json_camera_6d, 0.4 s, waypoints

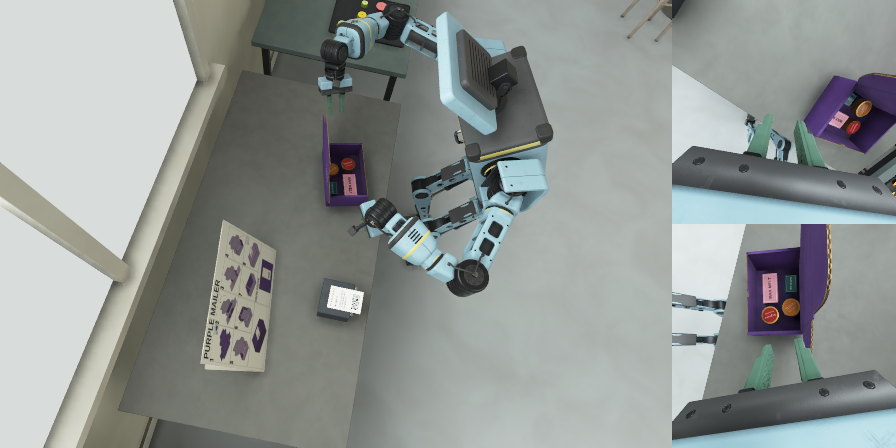R -1 -411 1507, 2 74 67, -96 20 -19, 30. L 101 -3 1434, -16 14 98, -32 -94 8, 31. Base. Camera 1464, 9 -39 -92
{"right": {"position": [-0.001, -0.411, 1.507], "rotation": [0.272, 0.645, -0.714, -0.962, 0.199, -0.187], "gripper": 0.030}, "left": {"position": [0.101, -0.003, 1.434], "rotation": [-0.934, 0.299, -0.194, -0.319, -0.944, 0.080], "gripper": 0.031}, "base": [0.000, 0.000, 0.000]}

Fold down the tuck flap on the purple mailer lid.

{"right": {"position": [-0.045, -0.440, 1.522], "rotation": [0.139, 0.537, -0.832, -0.990, 0.065, -0.124], "gripper": 0.030}, "left": {"position": [0.074, -0.040, 1.417], "rotation": [-0.820, 0.559, 0.122, -0.572, -0.809, -0.137], "gripper": 0.031}, "base": [0.000, 0.000, 0.000]}
